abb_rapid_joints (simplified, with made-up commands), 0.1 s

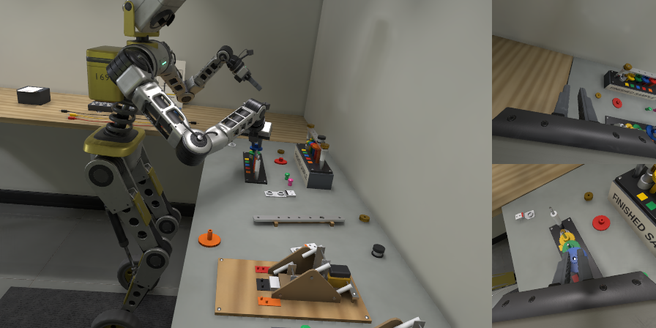R joints 48 26 -54 99 -112 69 -21, 467 10 99, 16 62 -77, 97 -25 0, 14. L joints 18 47 8 128 -138 90 24, 476 351 253, 79 3 -62, 3 -100 0, 17. Torso joints 410. Base. Camera 347 -1295 535, 6 93 -37, 99 -3 10
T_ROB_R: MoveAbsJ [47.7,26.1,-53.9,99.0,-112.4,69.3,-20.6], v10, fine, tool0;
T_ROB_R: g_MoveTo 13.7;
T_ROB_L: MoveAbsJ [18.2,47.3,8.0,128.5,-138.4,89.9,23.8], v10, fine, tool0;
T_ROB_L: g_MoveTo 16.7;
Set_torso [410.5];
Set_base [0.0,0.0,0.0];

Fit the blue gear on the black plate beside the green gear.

T_ROB_R: MoveAbsJ [46.0,26.1,-54.7,97.7,-113.4,67.2,-22.1], v150, fine, tool0;
T_ROB_R: g_MoveTo 0.0;
Set_base [0.1,0.0,0.0];
